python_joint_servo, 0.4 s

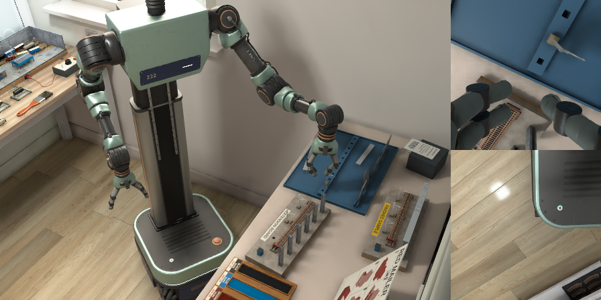R joints -49 1 107 0 -58 -90, 99 -241 670, 0 0 -100, -1 100 0, 126, tips 0 -75 146, 12 74 147, -12 74 147. L joints 25 23 80 26 -104 -127, 541 375 900, 3 -8 -100, 57 82 -5, 24, tips 0 22 146, 12 -20 147, -12 -20 147. Torso joints 782. Base. Camera 1613 -503 2139, -70 33 -64, 45 89 -4
right.servo_j([-0.853, 0.011, 1.861, 0.007, -1.011, -1.575])
right.gripper.move(0.126)
right.move_thumb(0.000, -0.075, 0.146)
right.move_index(0.012, 0.074, 0.147)
right.move_middle(-0.012, 0.074, 0.147)
left.servo_j([0.436, 0.395, 1.396, 0.455, -1.814, -2.224])
left.gripper.move(0.024)
left.move_thumb(0.000, 0.022, 0.146)
left.move_index(0.012, -0.020, 0.147)
left.move_middle(-0.012, -0.020, 0.147)
torso.move(0.782)
base.move(0.000, 0.000, 0.000)

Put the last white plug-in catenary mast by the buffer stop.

left.servo_j([0.412, 0.542, 1.322, 0.636, -1.756, -2.279])
left.move_thumb(0.000, 0.021, 0.146)
